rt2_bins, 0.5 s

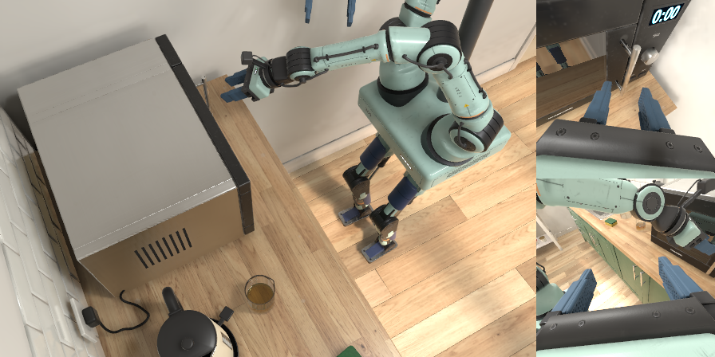R 221 -189 326, 51 77 -38, 84 -54 3, 94. L 505 -190 213, 64 -50 -59, -61 -79 1, 42. Camera 787 591 1242, -21 -43 -88, -89 46 -1

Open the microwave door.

0 128 128 128 128 128 128 0 135 121 121 129 131 128 141
